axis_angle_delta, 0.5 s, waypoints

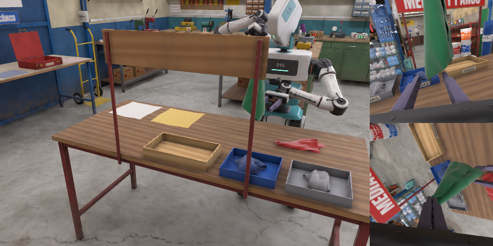R 558 -73 1268, 73 12 -67, -60 57 -56, 3. L 533 -11 993, 95 -26 -18, -26 -96 0, 60. Base. Camera 2034 208 1523, -84 -38 -39, -42 91 0

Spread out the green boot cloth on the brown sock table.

right position: 0.0 0.0 0.1; rotation: 0.74 0.39 -0.55 0.5; gripper: 0.5
left position: 0.0 0.0 1.6; rotation: -0.02 -0.38 -0.93 0.7
base: 0.0 0.0 0.0
